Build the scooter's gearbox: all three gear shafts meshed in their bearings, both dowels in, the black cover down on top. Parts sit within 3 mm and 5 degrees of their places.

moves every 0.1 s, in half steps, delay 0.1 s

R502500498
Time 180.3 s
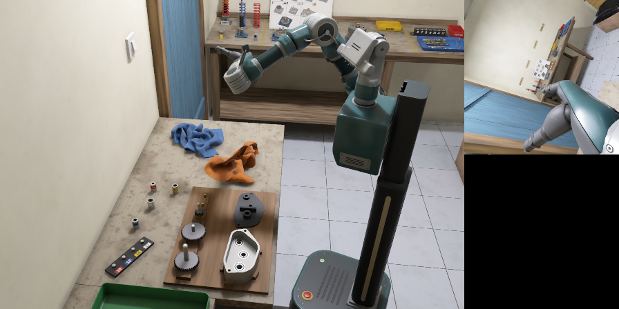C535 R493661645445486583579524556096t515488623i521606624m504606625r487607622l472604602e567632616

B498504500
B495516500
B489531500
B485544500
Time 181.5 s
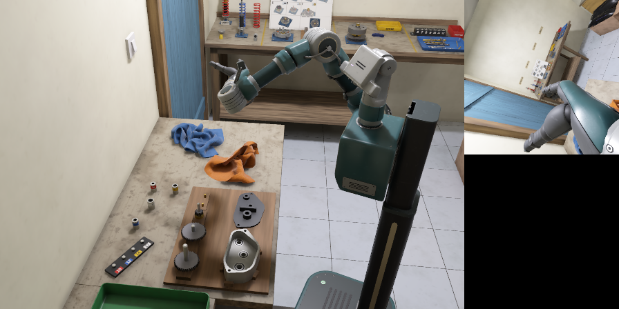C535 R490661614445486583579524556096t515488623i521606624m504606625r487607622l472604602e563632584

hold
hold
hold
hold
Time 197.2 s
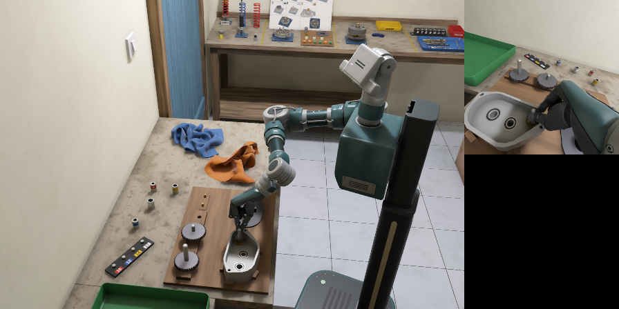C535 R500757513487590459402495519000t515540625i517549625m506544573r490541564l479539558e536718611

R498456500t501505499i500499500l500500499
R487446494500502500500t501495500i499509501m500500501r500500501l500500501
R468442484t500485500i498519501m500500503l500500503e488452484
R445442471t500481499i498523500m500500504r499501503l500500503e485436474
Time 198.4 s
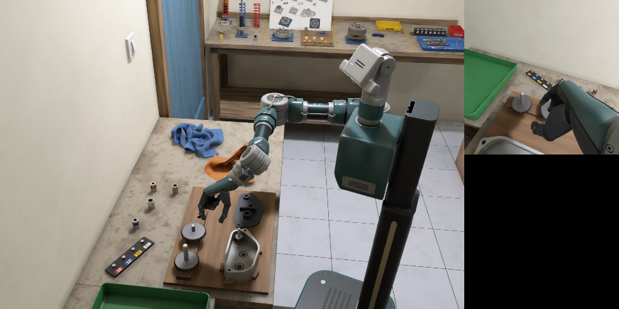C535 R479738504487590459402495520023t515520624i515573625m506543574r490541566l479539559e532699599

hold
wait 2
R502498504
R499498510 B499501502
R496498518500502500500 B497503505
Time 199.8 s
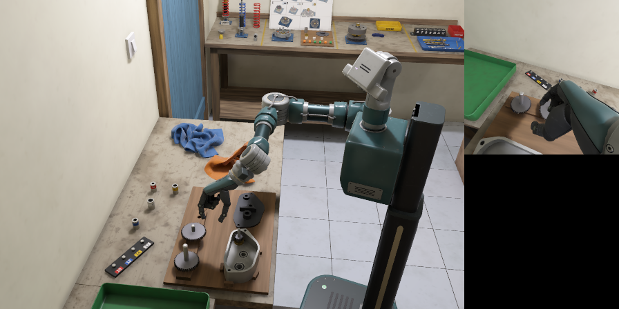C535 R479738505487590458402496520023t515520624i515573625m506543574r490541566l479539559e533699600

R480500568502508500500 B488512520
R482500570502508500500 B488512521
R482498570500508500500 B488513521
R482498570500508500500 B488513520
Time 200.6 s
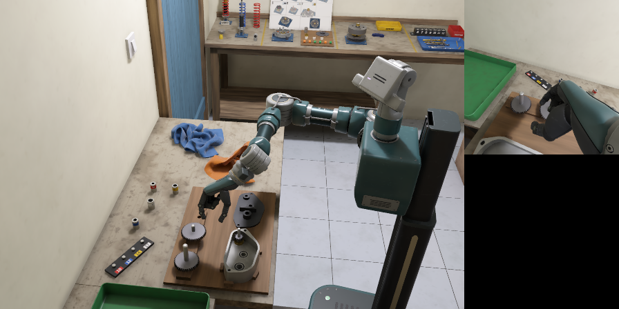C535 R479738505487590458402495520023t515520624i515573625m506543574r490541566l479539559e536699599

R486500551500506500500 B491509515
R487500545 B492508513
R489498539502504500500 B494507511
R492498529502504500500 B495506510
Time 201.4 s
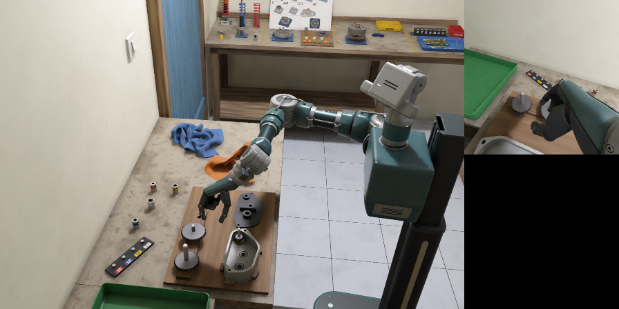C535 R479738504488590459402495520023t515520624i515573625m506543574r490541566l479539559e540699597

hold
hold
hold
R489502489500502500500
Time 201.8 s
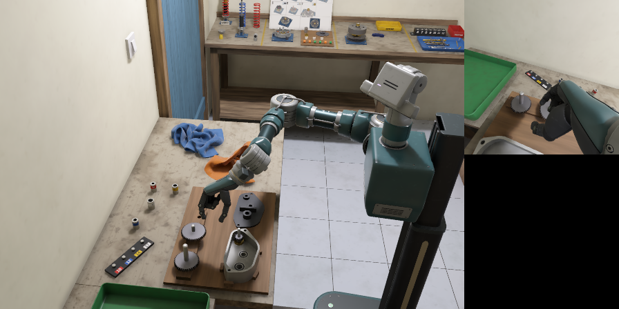C535 R479738505487590459402496520023t515520624i515573625m506543574r490541566l479539559e540699597

R474508481500506500500
R455516471498512500500
R446518463498518502500
R442520461498520502500
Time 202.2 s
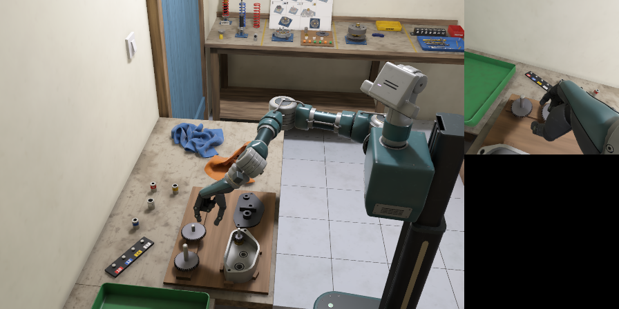C535 R474740502486590459403496524023t515520624i515573625m506543574r490541566l479539559e538699592

R446522463498518502500
R461522473498512500500
R476520483500508500500
R489510493
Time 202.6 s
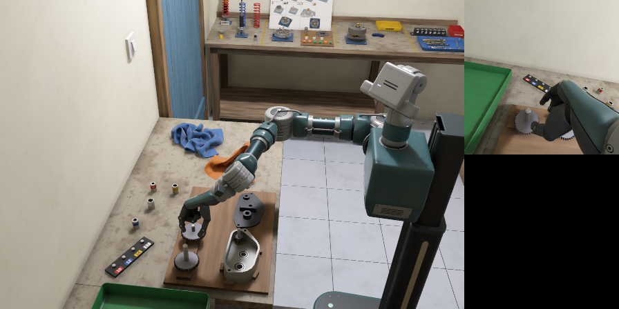C535 R463744495481589459406496535023t515520624i515573625m506543574r490541566l479539559e534702580

R496504498500502502500
hold
hold
hold
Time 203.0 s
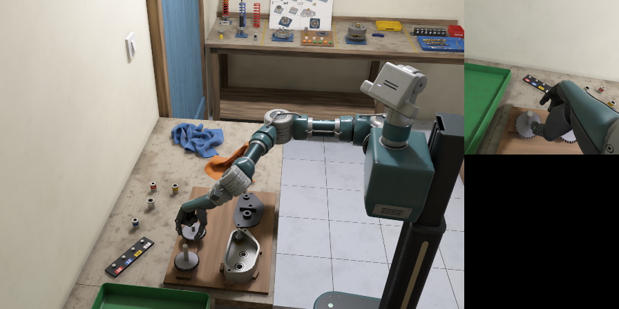C535 R461746494480589460407496537023t515520624i515573625m506543574r490541566l479539559e534703578

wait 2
R504498498
hold
R502498498
R500500498
hold
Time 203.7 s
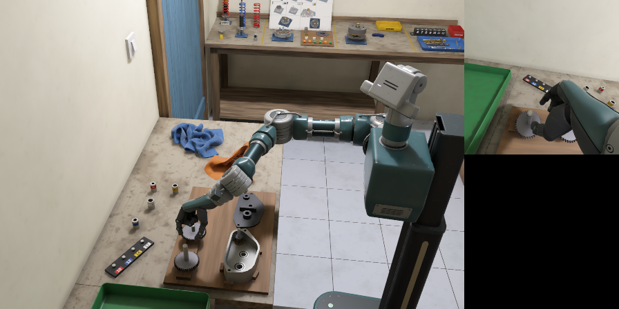C535 R462746494480589459407496537023t515520624i515573625m506543574r490541566l479539559e534703578

hold
R499512494t500505500i500496500
R495524487
R492534483i500496500
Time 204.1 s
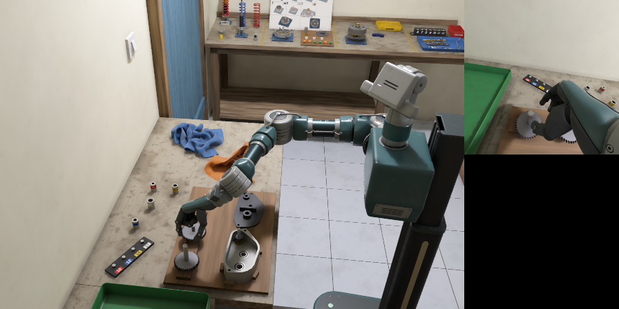C535 R461746494480589459407496537022t515521624i515573625m506543574r490541566l479539559e534703577

R492534483t500503500i500496500
R494530485t500503500i500496500
R497524488t500501500i500499500
R499516492t501507499i501493499m500500498r500500499l500500499
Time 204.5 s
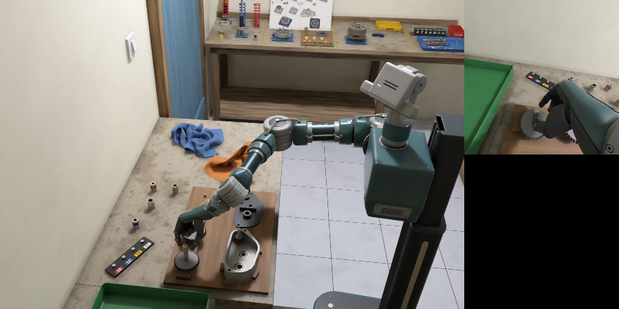C535 R459754490480589460407496537014t515526624i515567625m507543574r490541566l479539559e534707573

Rt500503500i500496500m499500500r500500501l501500500
R500500498t500503500r500500501
Rt499502501i499498501m500500501l500500501
R502500498i500496500
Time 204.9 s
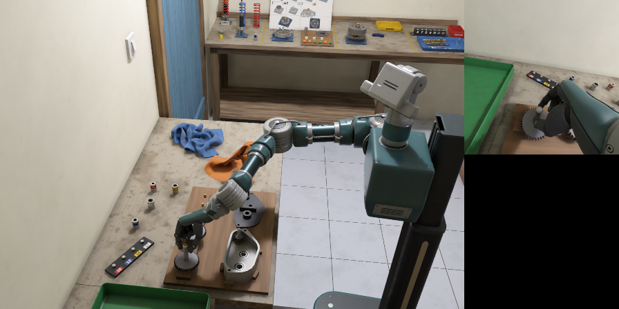C535 R459756489480589459407496537008t515530624i516563625m506543574r490541566l479539559e533708572

Rt500503500i501495500
Rt500505500i501494500
Rt500503500i500499500
Rt501506498i501493497m500500499r500500499l500500499
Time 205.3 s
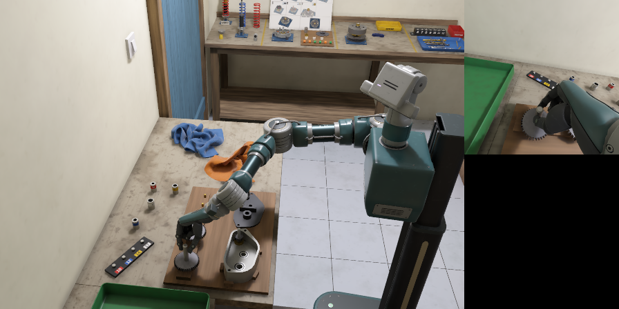C535 R459756489480589459407496537004t515533625i516560626m506543574r490541566l478539560e533708572

Rt501513496i502487495m500500497r500500497l501500497
Rt502517494i503482493
R502488498m500500497r500500497l501501497
R502472500t502517494m500500497r500500497
R506454499m500500497r500500497l500500498
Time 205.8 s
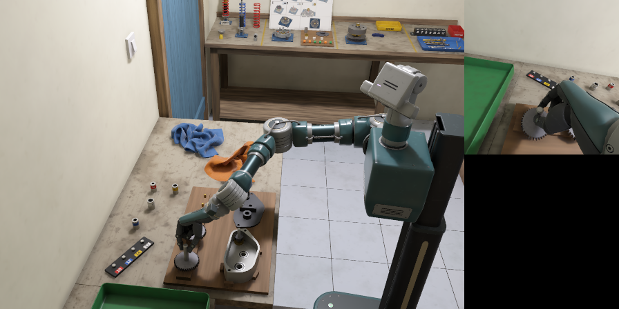C535 R459755489480589460407496537002t515534624i516558625m506544571r490541563l479540556e533708572

R518440498500498500500m500500497r500500497l500500498
R543434497500494500500
R567438494500492500500m500500497r500500497l500501498
R588450492500492500500
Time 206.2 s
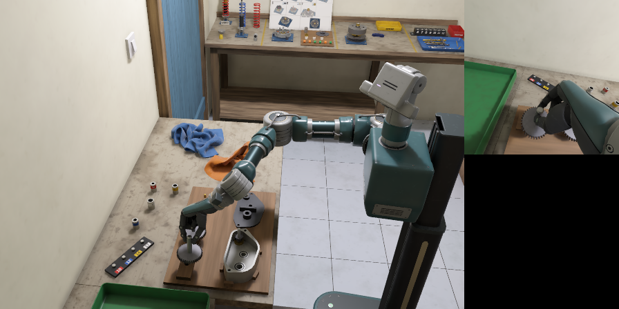C535 R464744489481589459406496534002t514534624i516558625m506544567r490540560l479540554e533703574

R600466490500490500500m500500497r499501498l500501498
R604478488500488500500
R606492488500488500500
R598506489500490500500t504517494m500501498r500501499l500501499e502508514
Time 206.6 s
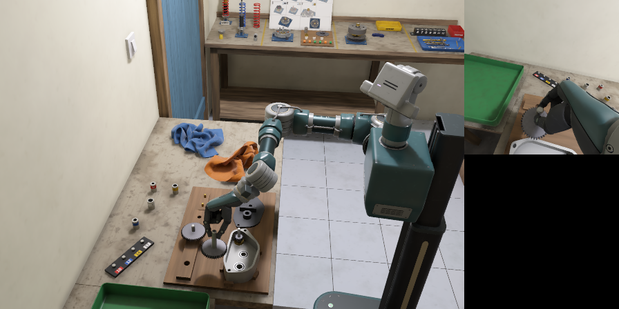C535 R484738487484589458404496528002t514534624i516558625m507544564r490541557l478541552e534698580

R584518492502492500500
R559526493
R535528494500496498500
R518522498
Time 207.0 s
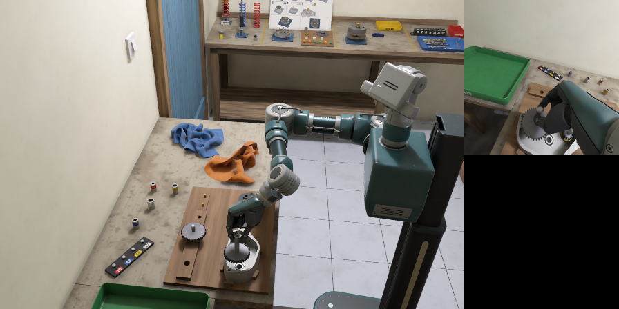C535 R499742485485589458403495523002t515534624i516558625m507545563r490542556l478542551e535700582

hold
R504500500
R502498498
hold
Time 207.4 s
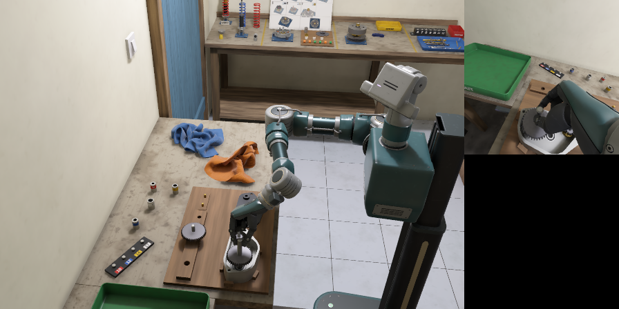C535 R500745485486589457403496523002t515534624i516558625m507545563r490542556l478542551e535702583

hold
hold
R502498500
R502502500
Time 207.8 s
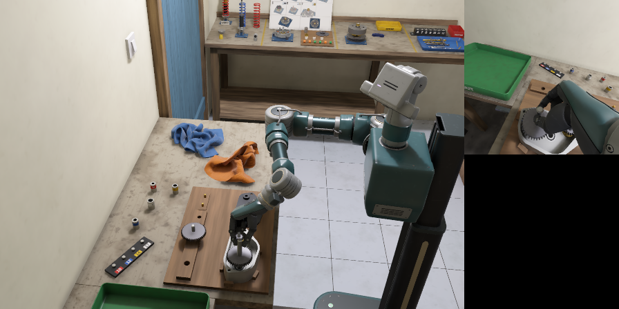C535 R500745485486589457403496522002t515534624i516558625m507545563r490542556l478542551e535702582

R502506502
R502508502
R502508500
R502508498
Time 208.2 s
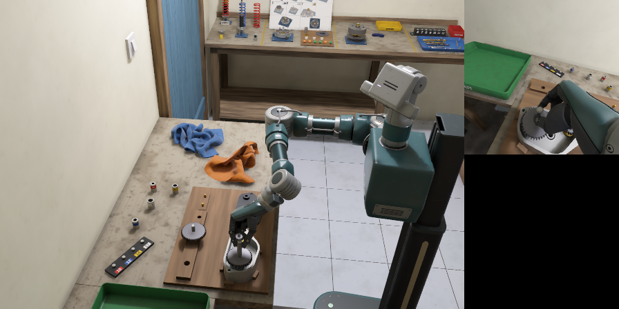C535 R500747485487589457403496523002t515534624i516558625m507545563r490542556l478542551e535703583

R502508498
R502506500
R502506500
R502508500
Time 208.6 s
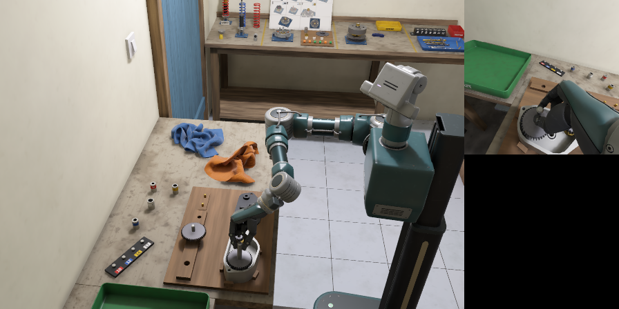C535 R500749485486589457403496522002t515534624i516558625m507545563r490542556l478542551e535704583

R502508498
R502508498
R502508500
R502508500
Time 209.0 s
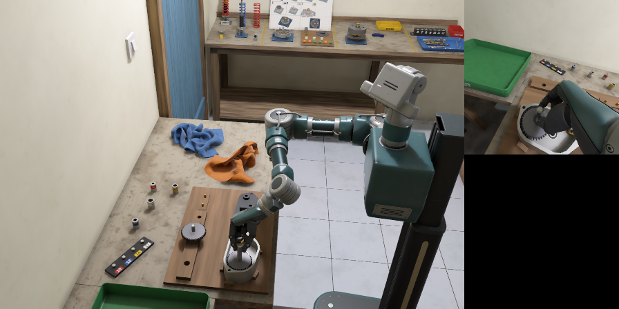C535 R500751485487589457403496522002t515534624i516558625m507545563r490542556l478542551e535705583

R502506500
R502506498
R502508500
R502508500
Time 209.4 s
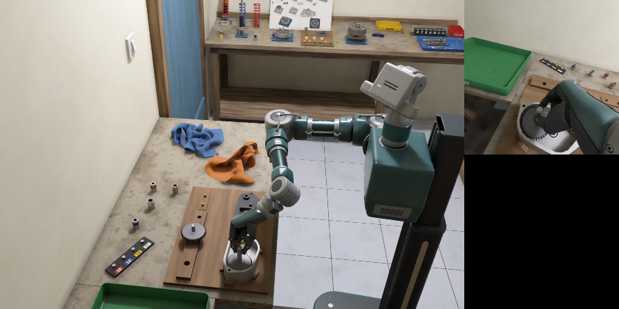C535 R500753485487589457403496523002t515534624i516558625m507545563r490542556l478542551e535706583

R502506500
hold
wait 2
R502500498t502509497i501491497
Rt501500500i500499500
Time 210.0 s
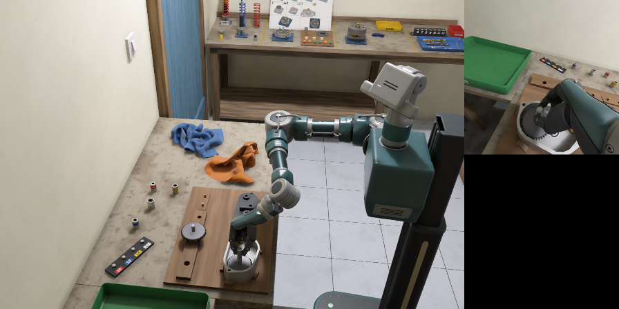C535 R500755485486589457403496523002t515534624i516558625m507545563r490542556l478542551e535707583

R502502500t500499500i500501500
Rt500499500i500502500
Rt500498500i500502500
R502500498t500497500i500502500
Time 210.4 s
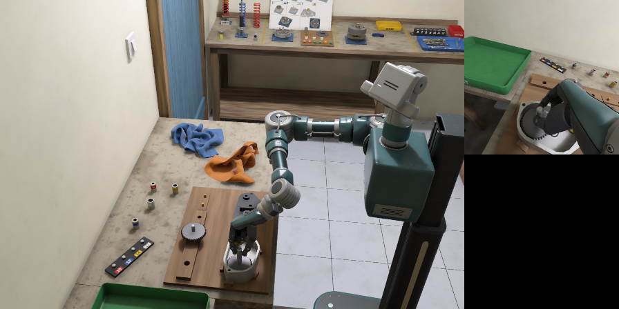C535 R500755485486589457403496523005t515532624i516561626m507545563r490542556l478542551e535708583

Rt500496500i499504500m500499504r500499504l501498502
Rl500499503
Rm500499508r500497504l501498505
R502488498t500497500i500504500m500500505r500499505l500499504
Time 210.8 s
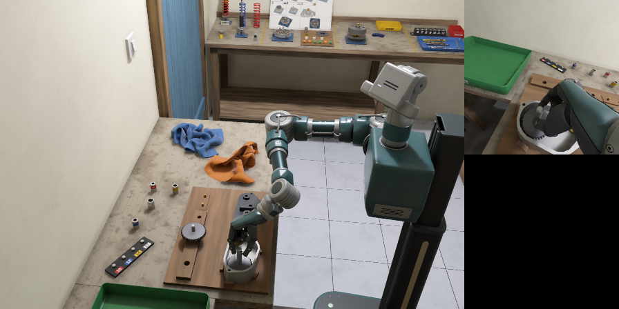C535 R500755485486589457403496523010t515529624i515564626m507544565r490541559l478541552e535708583

R502468498t500493500i500507500m500501504
R496452503m500500502r500501503l500500502
R486446514500504500500m499500502r500500502
R468452534500508500500m499500502r500500502l500500502
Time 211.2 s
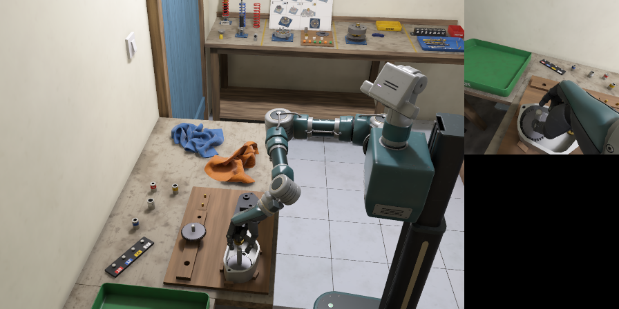C535 R500750485486589457403496522020t515523624i515571626m507544571r490540564l478540557e535705583

R447466556500512500500m500500502
R431486574502516500500
R424500582502518500500l501499501
R424510584502520500500
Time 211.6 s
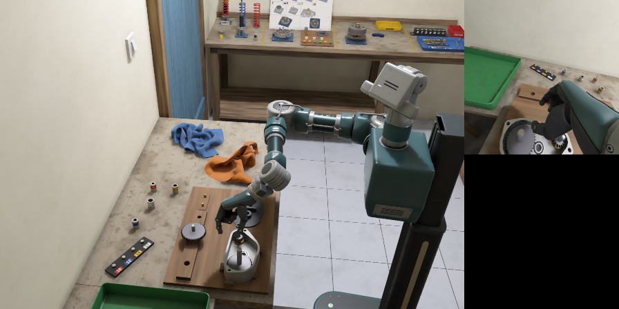C535 R490743496483590459405496530022t515521624i515572626m506544574r490540566l478540559e537700590

R424520582502520500500
R428528578502520500500
R433532571500516502500
R447534558500512502500
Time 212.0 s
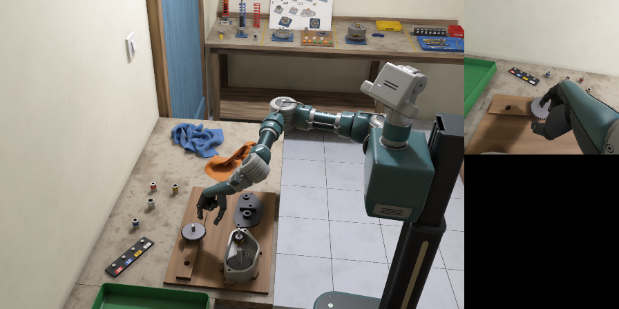C535 R474746513478590462410496542022t515521624i515572626m506544574r490540566l479539560e540702597

R463532538502508500500
R480522520502506500500
R493512505
hold
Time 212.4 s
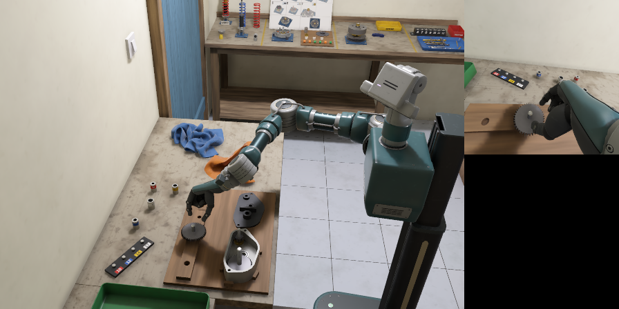C535 R466752522476590464412496548022t515521624i515572626m506544574r490540566l479539560e541705599

hold
hold
R499508492t500503500i500496500
R493520487500498500500t500505500i500494500
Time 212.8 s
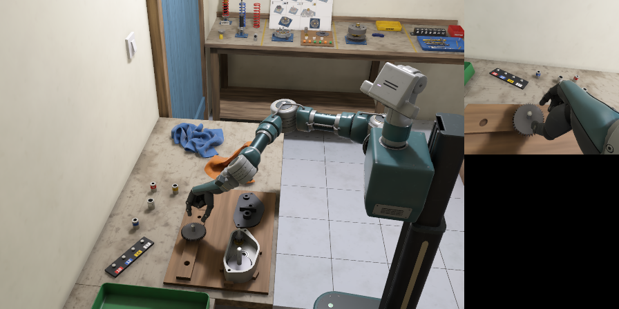C535 R465753522475590464413495549022t515521624i515572626m506544574r490540566l479539560e541705599

R492530483t500505500i500493500
R492530483t500505500
R494526485t500501500i500497499
R495520487t501506499i501492498m500500499r500501498l500500499
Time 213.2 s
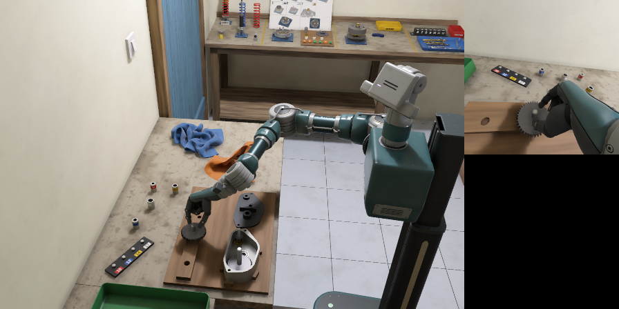C535 R463759519476590464412496548012t515527624i515565626m506544574r490540566l479539560e540708596

R497512492t500504500i500495500m500500501r500501500l500500499
R499506494t500504500l500501500
Rt500503501i500498501r500500501l500500501
Rt500504500i501495500
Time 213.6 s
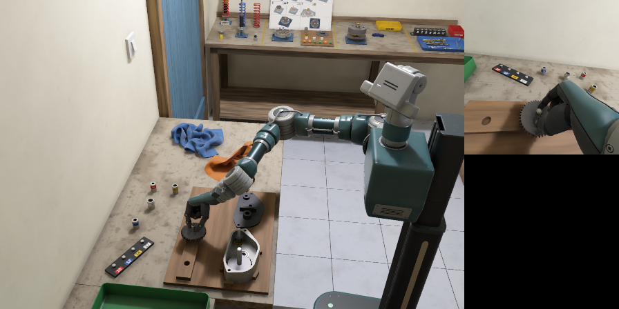C535 R463761518476590464412496548005t515531624i516560625m507544574r490541566l479539559e539710594

Rt500505500i501494500
Rt500502499i500497499
Rt500508498i501492497m500500498r500500499l500500499
Rt501514495i502487494m500500497r500500497l501500497
Rt502518494i503484493m500500497
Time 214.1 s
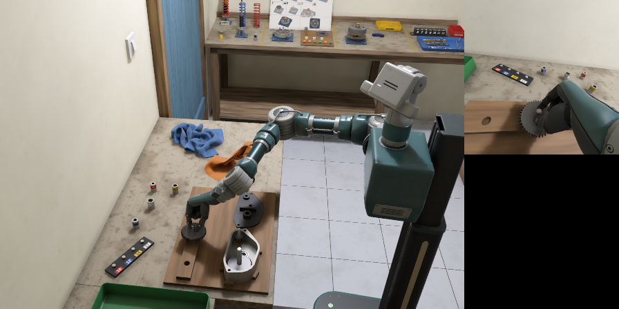C535 R463762518476590464412496548002t515533625i516557626m507544575r490541566l479539560e539710594

Rt502517494m500500497r500500497l501500497
Ri503484494m500500497r500500497l501500497
R502488498m500500497r500500497
R502472498m500500497r500500497l500500498
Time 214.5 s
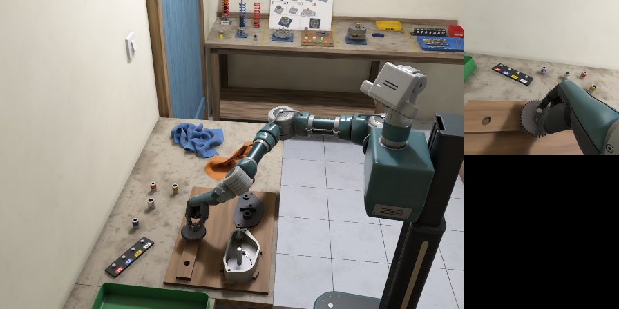C535 R463762518476590464412496548000t515535624i516556625m507544570r490540562l479539556e539710594

R509452495500504500500
R522438488500508500500m500500497r500501497l500500498
R543430477500514500500
R567436466500522500500m500500497l500501498
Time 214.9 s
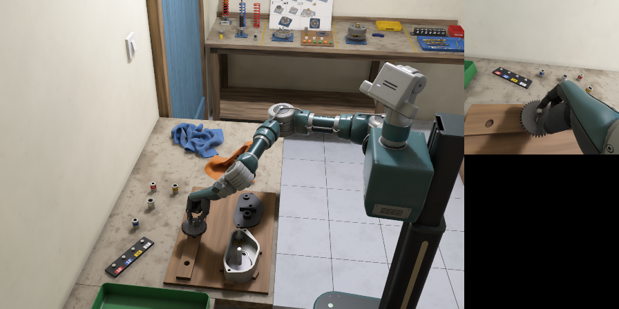C535 R463756518475590464413496550000t514535624i517557626m507544567r490540559l479539554e539706594

R586446456500528500500t504516495m500500497r499501498e486482464
R596458451500532500500
R601468450500534500500e479476437
R601474448500534500500m500501499r500502499l500501499
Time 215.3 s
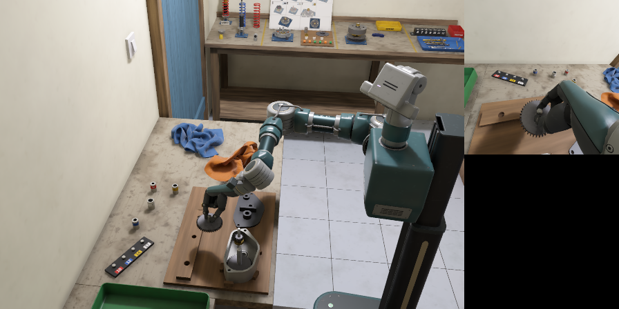C535 R479744510469590469424496565000t514535624i517557626m507544563r490542556l479540552e536701588

R596484451502528500500e487432424
R586496456502522500500e492434431
R566502468502518500500e495458441
R547512477500512498500e497494461
